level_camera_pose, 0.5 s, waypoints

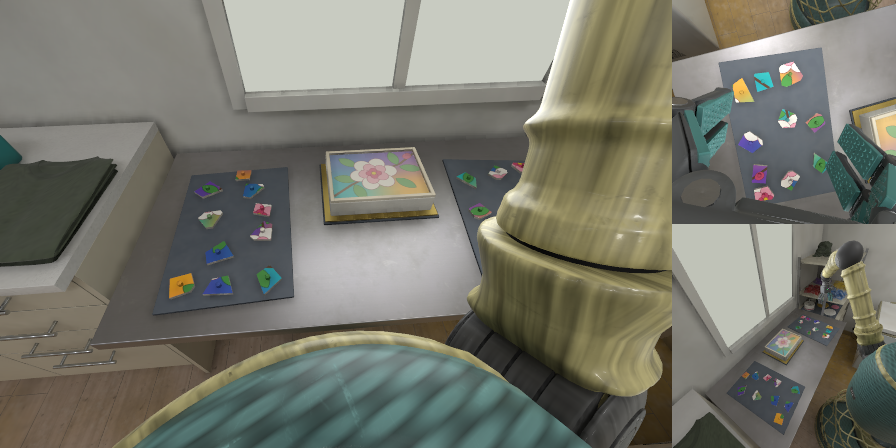R 554 295 511, -11 97 -22, -89 0 45, 100. Base. Head -32 50. Camera 1430, 0 77 64, 100 0 0
R639574378489597478411500545100 B500500500 E500500

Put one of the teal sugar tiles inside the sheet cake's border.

R646610364495600496441501581073
